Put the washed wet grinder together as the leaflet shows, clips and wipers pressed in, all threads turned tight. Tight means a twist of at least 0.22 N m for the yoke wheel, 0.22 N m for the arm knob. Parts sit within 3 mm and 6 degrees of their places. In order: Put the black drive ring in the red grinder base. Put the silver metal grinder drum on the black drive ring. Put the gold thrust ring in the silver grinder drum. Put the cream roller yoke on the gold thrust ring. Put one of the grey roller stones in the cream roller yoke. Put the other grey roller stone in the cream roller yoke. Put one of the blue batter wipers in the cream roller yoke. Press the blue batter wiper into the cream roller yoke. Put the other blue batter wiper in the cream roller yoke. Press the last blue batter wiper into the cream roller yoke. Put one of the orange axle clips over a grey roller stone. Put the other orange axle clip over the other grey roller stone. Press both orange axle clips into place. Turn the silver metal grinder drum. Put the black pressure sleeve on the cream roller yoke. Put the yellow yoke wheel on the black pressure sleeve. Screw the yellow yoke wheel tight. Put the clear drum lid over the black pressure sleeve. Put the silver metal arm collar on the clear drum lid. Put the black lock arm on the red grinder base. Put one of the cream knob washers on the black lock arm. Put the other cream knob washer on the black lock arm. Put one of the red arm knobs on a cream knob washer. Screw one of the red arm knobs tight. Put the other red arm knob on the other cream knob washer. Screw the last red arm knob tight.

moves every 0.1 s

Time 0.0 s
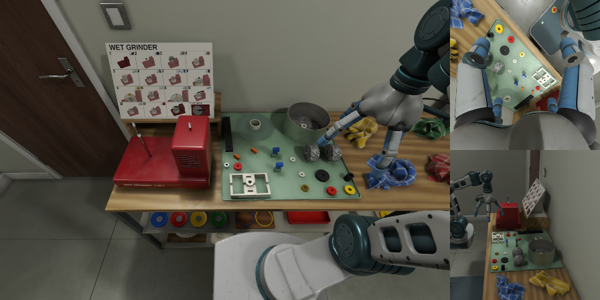C552 R584592323500600500400500500160t500407658i593500658m500593658r407500658e576549255

hold
R500497500
R500490500e500491500
R500482500e500482500
R500476500e500477500
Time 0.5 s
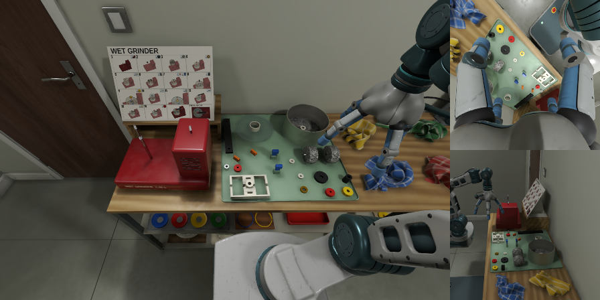C552 R584591323500600500400500500160t500407658i593500658m500593658r407500658e576550256

R500475500e500478501
R500477500e500479501
R500484500e500479499
R500492500e500486498
hold
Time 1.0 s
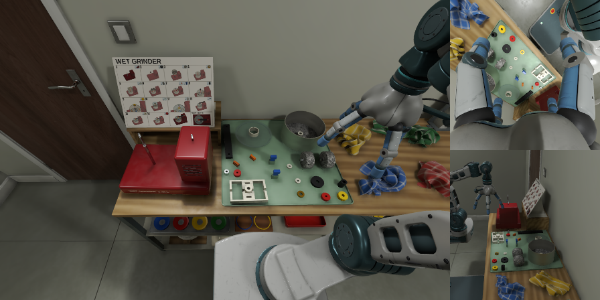C552 R584592324500600500400500500160t500407658i593500658m500593658r407500658e576549255

hold
hold
hold
R500500500 B499500499
B494500491
B485500475
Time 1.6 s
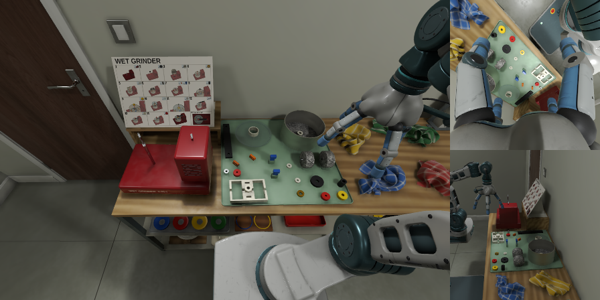C552 R584592323500600500400500500160t500407658i593500658m500593658r407500658e576549255

B475501458
R501499497 B467502444
B462502437
B460502435
B461502437
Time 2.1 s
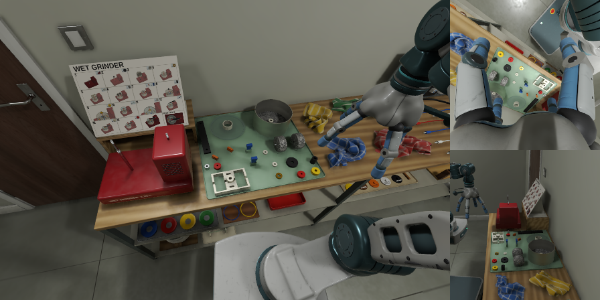C552 R584592323500600500400500500160t500407658i593500658m500593658r407500658e576549255

B465502443
B472501456
B481501473
B492500490
R499500502 B499500505
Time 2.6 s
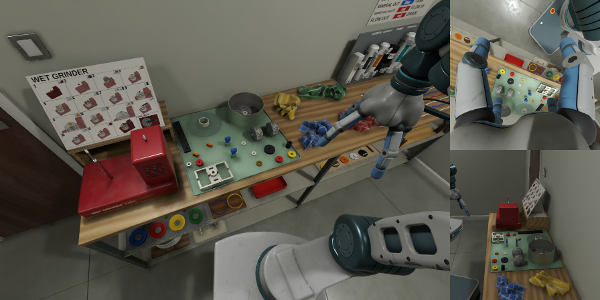C552 R584592323500600500400500500160t500407658i593500658m500593658r407500658e576549256

B501500519
R499500501 B500500532
B500500543
B500500552
R499500501 B500500561
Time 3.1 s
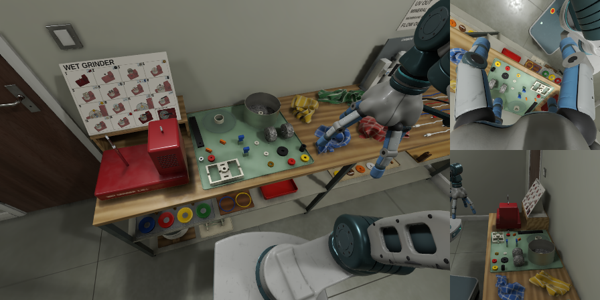C552 R584592324500600500400500500160t500407658i593500658m500593658r407500658e576549255

B500500568
B500500573
B500500576
B500500577
B500500575
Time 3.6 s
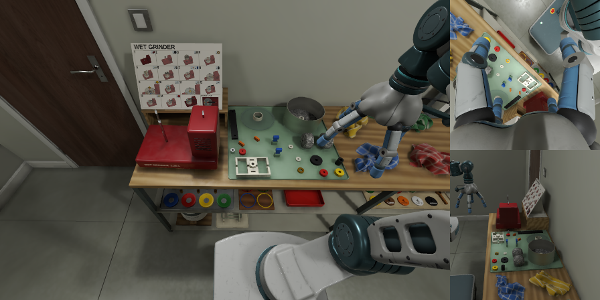C552 R584592324500600500400500500160t500407658i593500658m500593658r407500658e576549255

B500500571
B500500566
B500500559
B500500549
B500500538
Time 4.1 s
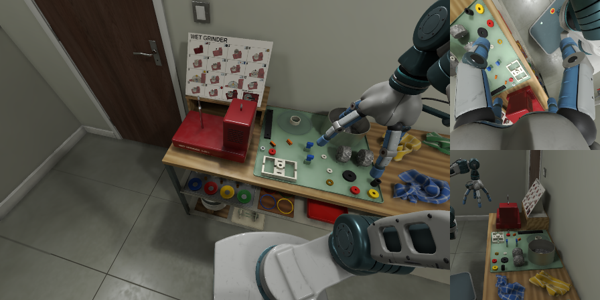C552 R584592324500600500400500500160t500407658i593500658m500593658r407500658e576549255

B500500526
R501500500 B500500514
R501500499 B503500500
B511500483
B522499465
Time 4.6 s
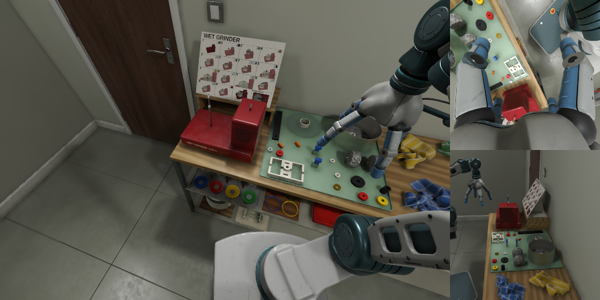C552 R584592324500600500400500500160t500407658i593500658m500593658r407500658e576549256

R501501502 B531498449
B538498440
B542497436
B543497435
B541498439
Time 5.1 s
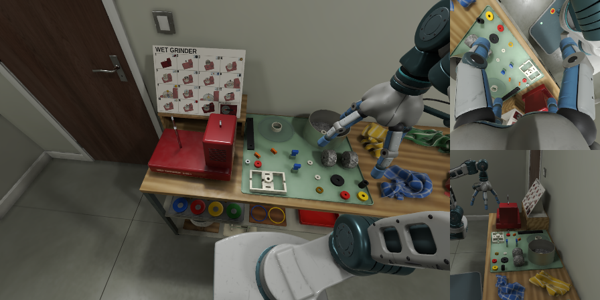C552 R584592323500600500400500500160t500407658i593500658m500593658r407500658e576549255

B535498450
B525499462
B514499479
hold
R499499500
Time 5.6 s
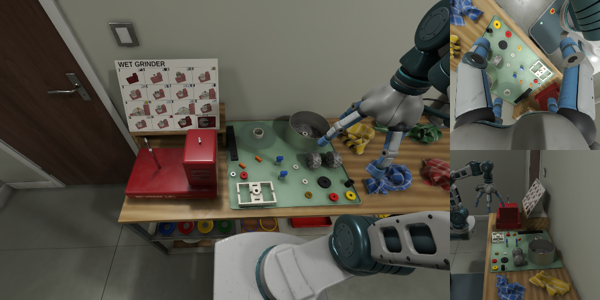C552 R584592323500600500400500500160t500407658i593500658m500593658r407500658e576549255

hold
hold
R500500500
hold
hold
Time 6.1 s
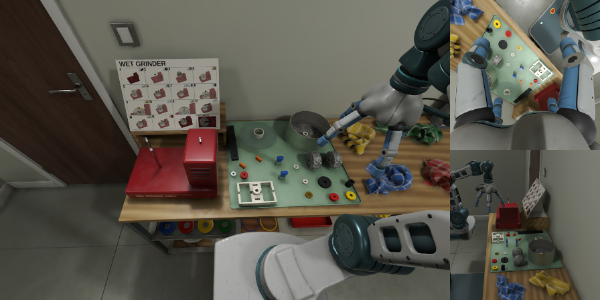C552 R584592324500600500400500500160t500407658i593500658m500593658r407500658e576549255

hold
Rt500499499i502500499m500502499r498500499
Rt500492496i508500496m500508496r492500496
Rt500482490i518500490m500518490r482500490
Rt500476485i524500485m500524485r476500485
Rt500481486i521500485m500521485r479500485
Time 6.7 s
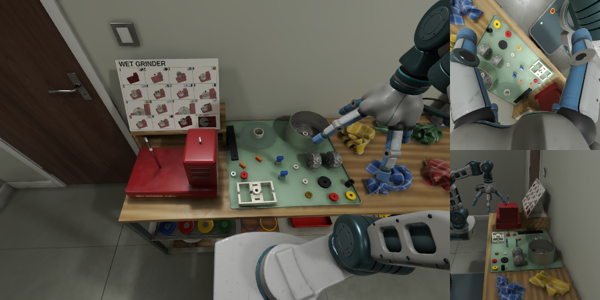C552 R584592324500600500400500500160t500385645i613500646m500613646r387500646e576549255

hold
hold
hold
hold
R501507502t500512508i488500508m500488508r512500508
R503516505t500513509i487500509m500487509r513500509
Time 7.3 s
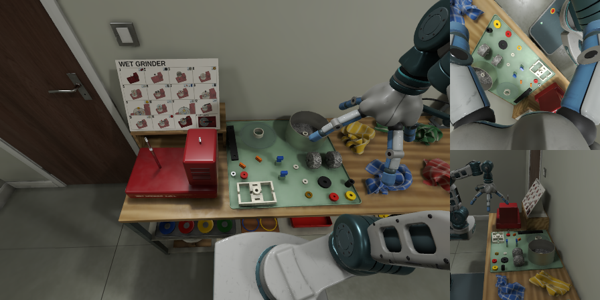C552 R584593324500600500400500500160t500383642i619500641m500619641r381500641e576549255

R505527508t500512508i488500508m500488508r512500508
R507535511t500511507i491500506m500491506r509500506
R509545513t500513508i485500509m500485509r515500509
R511551514t500512506i486500508m500486508r514500508
R512550514t500512503i488500506m500488506r512500506
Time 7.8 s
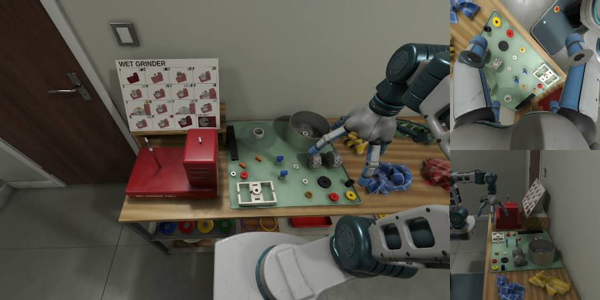C552 R588613330500600499400500500160t500405656i598500654m500598654r402500654e577548259

R511544512501501500500t500511501i490500503m500490503r510500503
R508534508501503500500t500513500i489500501m500489501r511500501
R506525506501506499500t500513500i487500500m500487500r513500500
R505519504501512499500t500512500i488500500m500488500r512500500
R505516504501518500500t500512500i488500500m500488500r512500500
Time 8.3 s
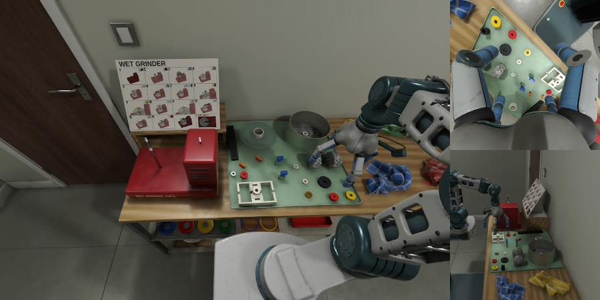C552 R592630334500600500400500510136t500425657i580500657m500580657r420500657e578548266

R505515504500527500500t500513500i488500500m500488500r512500500
R505517504500535500500t500512500i488500500m500488500r512500500
R504519504500542499500t500505500i488500500m500488500r512500500
R505521504500548499500i499500500m500499500r501500500
R506522505501551500500t500508499i489500500m500489500r511500500
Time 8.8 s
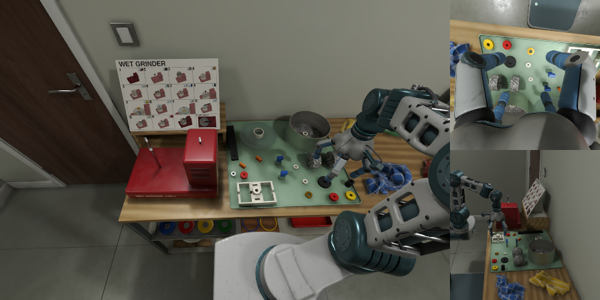C552 R595640336500600499428501569107t500439657i565500657m500565657r435500657e578548272

R507523505501552500500t500503500i495500500m500495500r505500500
R507522505500552500500i495500500m500495500r505500500
R506522504500552500500i498500500m500498500r502500500
R506522504500551500500e505502516
R506522504501551500500i499500500m500499500r501500500
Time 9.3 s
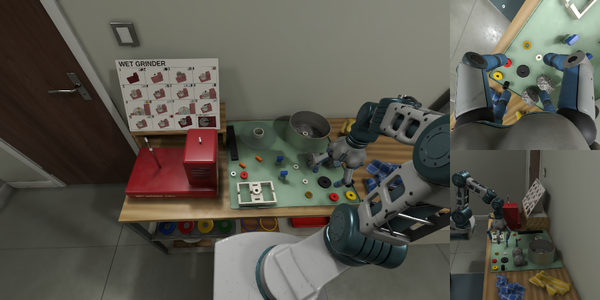C552 R598652338500600499513501599098t500442657i559500658m500559658r441500657e579548280

R507522504501552500500
R507522504500552500500
R507522504500551499500
R507522503500550499500
R505520503500545500500
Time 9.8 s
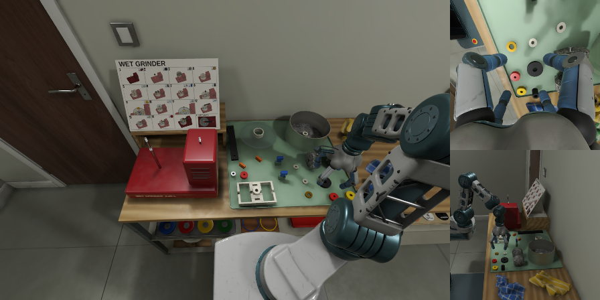C552 R602663340500600499587500548098t500442657i559500658m500559658r441500657e581550292

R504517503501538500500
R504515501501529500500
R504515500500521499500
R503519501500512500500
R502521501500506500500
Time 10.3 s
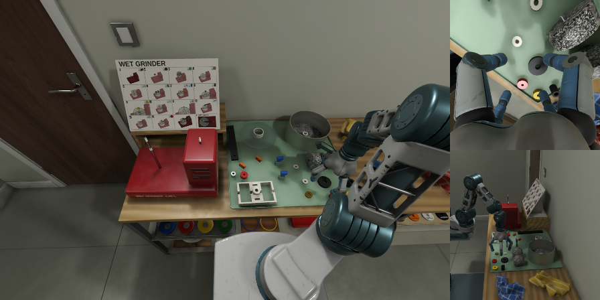C552 R604673341500600500600500502098t500442657i559500658m500559658r441500657e583552300

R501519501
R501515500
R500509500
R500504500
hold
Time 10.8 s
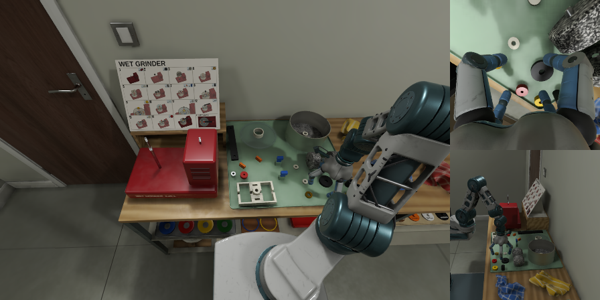C552 R604679341500600500600500500098t500442657i559500658m500559658r441500657e586555305

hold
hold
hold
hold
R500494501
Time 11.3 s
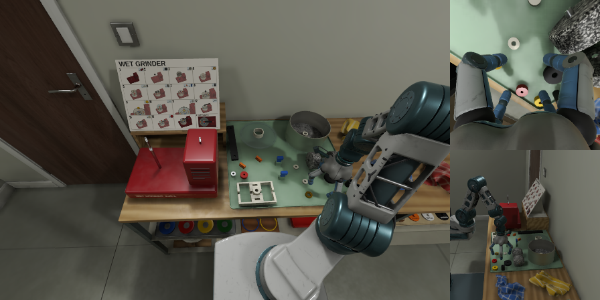C552 R604679341500600500600500500098t500442657i559500658m500559658r441500657e586555305

R501486501
R502480502500502500500
R504478504500505500500e496495485
R506482506500508500500e499497490
R507487507500511500500
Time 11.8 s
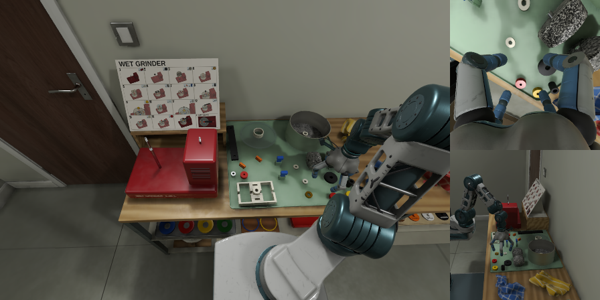C552 R606670343500600500600500491098t500442657i559500658m500559658r441500657e584552300

R507497508500512500500
R507506509500512500500
R507516507500513500500
R506522506500512500500
R503521504500508500500
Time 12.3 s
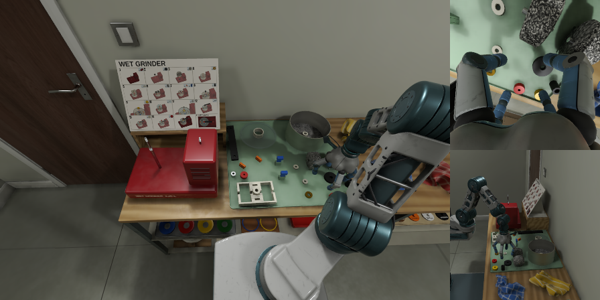C552 R610676347500600499595500470098t500442657i559500658m500559658r441500657e587555306

R502515503500504499500
R501508501
R501503500501501500500
hold
R500500500500500500500
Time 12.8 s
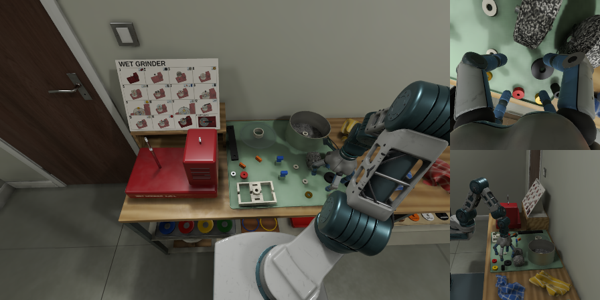C552 R610679348500600500594500467098t500442657i559500658m500559658r441500657e588557309

hold
hold
hold
R502507502
R504514504
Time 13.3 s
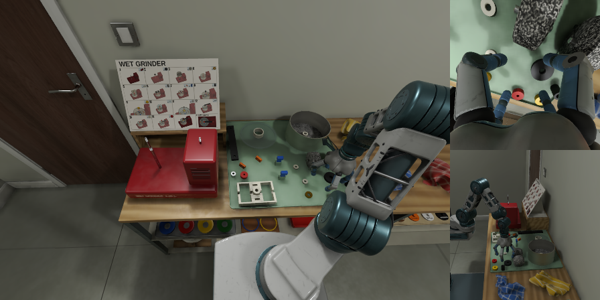C552 R611681348500600500595500467098t500442657i559500658m500559658r441500657e589557310

R503518503
R501517502
R500514500
R500511500t500506500i494500500m500494500r506500500
R500507500t500512500i488500500m500488500r512500500
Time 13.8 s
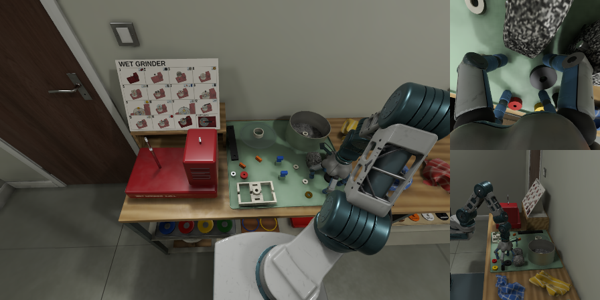C552 R611689349500600500595500468091t500445657i556500658m500556658r444500658e592562316

Rt500512500i488500500m500488500r512500500
R500501499t500511500i488500500m500488500r512500500
Rt500503499i495500499m500495499r505500499
Rt500505498i489500497m500489497r510500497
Rt500508497i482500495m500482495r515500495
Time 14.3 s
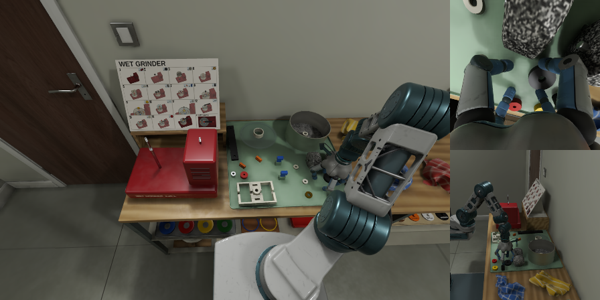C552 R611689349500600500595500468069t500459656i547500657m500546657r459500656e592562316

Rt500508498i482500495m500482495r514500496
Rm500483496r508500498
Ri483500496
Rt500499500i484500496m500484496r500500501
Rm500485497r498500501
Ri485500497m500486497
Rt500499501i486500497r498500501
R500500500r499500500
Ri485500497m500485497
Rm500486497
Ri486500497
Rm500487497r499500500
Ri487500497
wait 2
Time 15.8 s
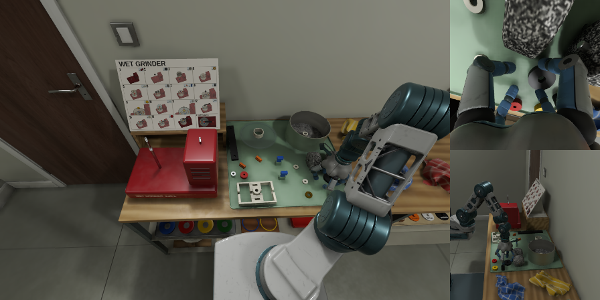C552 R611689349500600500595500468064t500463655i547500657m500546657r467500654e592562316

R499492500
R498482500i486500497
R496469501500499500500
R494461501
R490459500500498500500
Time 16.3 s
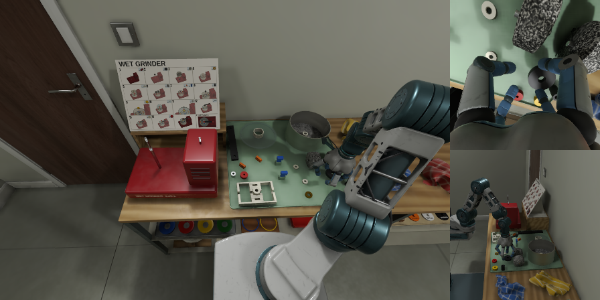C552 R610677349500600500595500468064t500463655i547500657m500546657r467500654e587556309

R484462500500497500500
R476468501499495500500
R466473502499493501500
R454476502499490501500
R445476501500488500500
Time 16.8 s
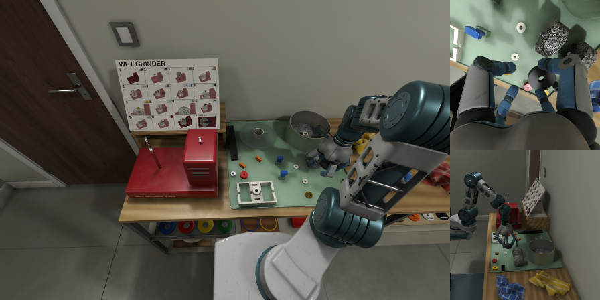C552 R595661350500600500598500479064t500463655i547500657m500546657r467500654e575550298

R440476501500486500500e476494478
R439476502499485500500e480497480
R439476502499484501500e483499483
R438476502499483501500e485500486
R437476501500482501500e487500491
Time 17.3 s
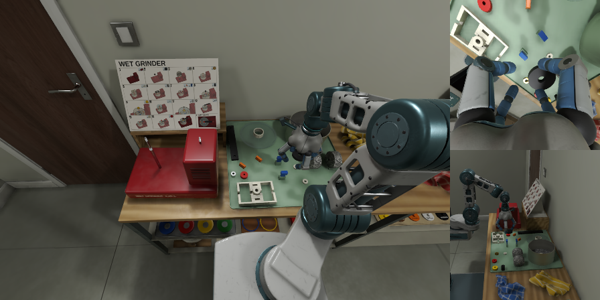C552 R564648351501600500600499506064t500463655i547500657m500546657r467500654e564548287

R438476501500482501500e488500496
R438476501499482500500e489501501
R438476501499482500500e489501506
R438476501499482501500
R438476501500482501500
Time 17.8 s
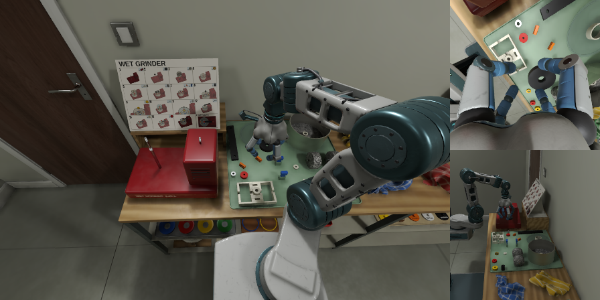C552 R531635351500600500593500537064t500463655i547500657m500546657r467500654e558548288

R438477501500482500500
R438476500500483500500
R438476500499483501500
R439477500499483501500
R439479500500484500500
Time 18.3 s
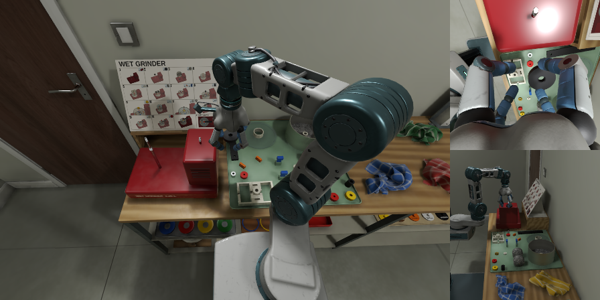C552 R499623351500600500576500565064t500463655i547500657m500546657r467500654e545548297

R438482500500485500500
R437489499500486501500
R436496499500486501500
R435501499500487501500
R434504499501488500500
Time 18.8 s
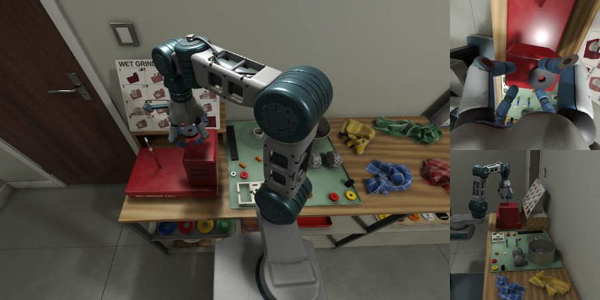C552 R466618351500600499557500582064t500463655i547500657m500546657r467500654e522550307

R435505499501489500500
R437504499501489501500
R445503499500491501500
R455503499500493501500
R468502499501495501500
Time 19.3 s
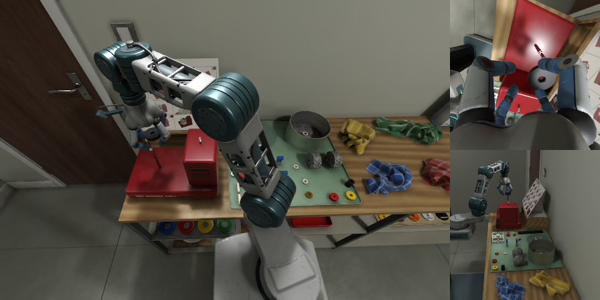C552 R436620351501600499542500591064t500463655i547500657m500546657r467500654e497557313

R480501499501497501500
R490500500
R496500501
hold
hold
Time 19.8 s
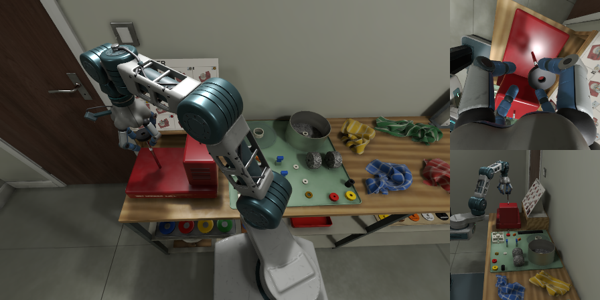C552 R430620351500600500540500592064t500463655i547500657m500546657r467500654e491559314

hold
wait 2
R501504500
R502509500
R501512500
R500514499
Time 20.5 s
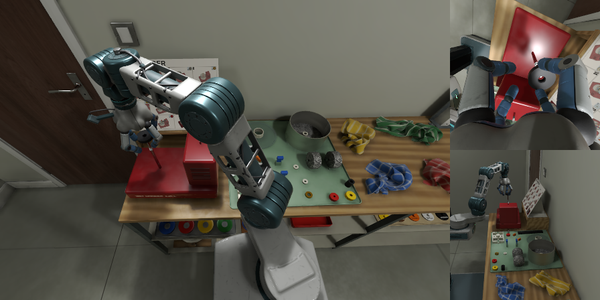C552 R430623351500600500540500592064t500463655i547500657m500546657r467500654e492559314

R500520500
R501526500e502505505
R501530500
R501531500
R500530499504500502500
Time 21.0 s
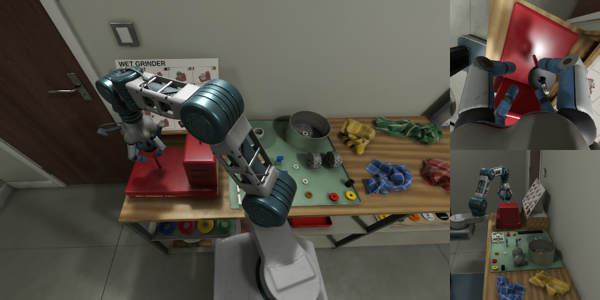C552 R430637351500600500540500592064t500463655i547500657m500546657r467500654e492561315

R500529498508500504500
R501528497510500505500
R502527498510500504500
R501530499508499503500
R501532499
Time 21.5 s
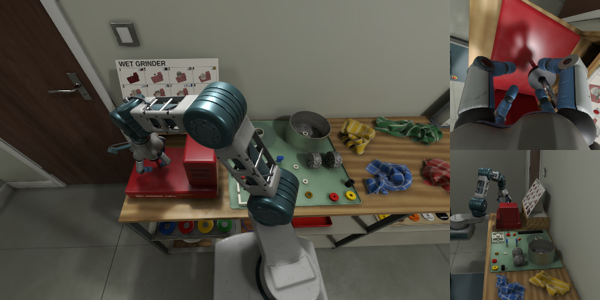C552 R430653350494599515540489591064t500463655i547500657m500546657r467500654e494560312

R501534499
R500533500
R500527499
R501520499
R501514500
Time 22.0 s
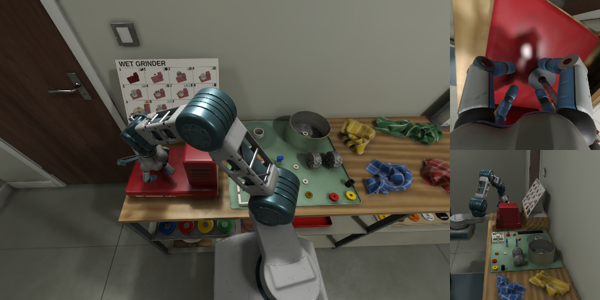C552 R430668350494599516539488591064t500463655i547500657m500546657r467500654e489564314

R501510500
R501506500
R501503500
hold
hold
Rt500498500i488500498m500489498r498500501
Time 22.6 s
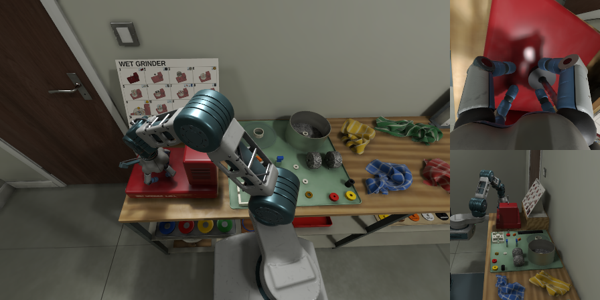C552 R430670350494598516539487591064t500463655i547500657m500546657r467500654e488565314

Rt500489502i498500500m500499500r488500503
Rt500480502i509500500m500510500r477500503
Rt500480501i513500500m500514500r476500502
Rt500486500i513500500m500514500
Rt500491500i507500500m500507500
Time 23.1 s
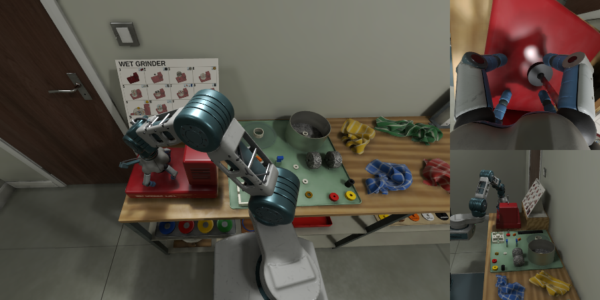C552 R430670350494599516539488591099t500441657i560500657m500560657r442500657e488565314

Rt500494500
Rt500495500
R501497498
R502491494
R504483490t500489500i512500500m500512500r488500500
